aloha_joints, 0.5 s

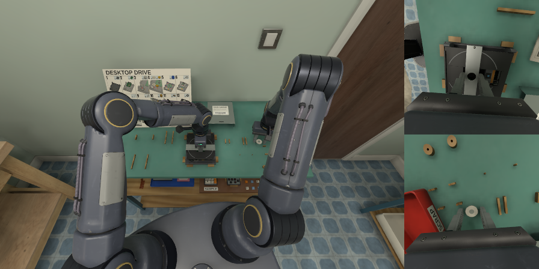R joints 9 40 -32 100 4 34 -11, 415 -423 18, -1 0 -100, 42 91 0, 39. L joints -28 66 17 80 -39 56 -40, 443 -118 48, 0 0 -100, 97 -25 0, 31. Torso joints 539. Base. Head -15 54. Camera 43 -20 722, 56 -15 -81, -26 -97 0
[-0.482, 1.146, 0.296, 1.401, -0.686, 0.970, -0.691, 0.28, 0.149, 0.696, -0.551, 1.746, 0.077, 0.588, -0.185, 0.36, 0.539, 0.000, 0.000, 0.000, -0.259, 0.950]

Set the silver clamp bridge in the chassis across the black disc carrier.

[-0.480, 1.151, 0.295, 1.396, -0.687, 0.970, -0.695, 0.42, 0.149, 0.698, -0.549, 1.745, 0.077, 0.588, -0.184, 0.00, 0.539, 0.000, 0.000, 0.000, -0.258, 0.950]
